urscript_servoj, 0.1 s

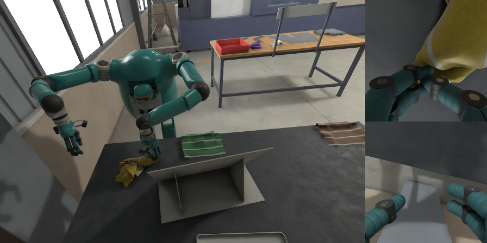R joints 90 66 -68 91 96 -92 27, 512 -259 166, 3 1 -100, 95 30 3, 50, tips 0 -34 145, 12 33 146, -12 33 146. L joints 87 37 -80 89 -95 81 -47, 473 60 17, 0 2 -100, -45 -89 -2, 0, tips 0 1 143, 12 1 145, -12 2 145. Torso joints 479. Base. Camera 1106 248 720, -79 -3 -61, 3 100 -9
servoj([1.5676, 1.1566, -1.1917, 1.5871, 1.6743, -1.6002, 0.4729]) # right
rq_move(155) # right
set_thumb([0.000, -0.034, 0.145]) # right
set_index([0.012, 0.033, 0.146]) # right
set_middle([-0.012, 0.033, 0.146]) # right
servoj([1.5233, 0.6481, -1.3931, 1.5450, -1.6664, 1.4140, -0.8246]) # left
rq_move(255) # left
set_thumb([0.000, 0.001, 0.143]) # left
set_index([0.012, 0.001, 0.145]) # left
set_middle([-0.012, 0.002, 0.145]) # left
set_torso([0.479])
set_base([0.000, 0.000, 0.0000])

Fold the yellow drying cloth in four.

rq_move(154) # right
servoj([1.5265, 0.6519, -1.3913, 1.5482, -1.6629, 1.4184, -0.8243]) # left
set_thumb([0.000, -0.021, 0.128]) # left
set_index([0.012, 0.018, 0.134]) # left
set_middle([-0.012, 0.021, 0.134]) # left
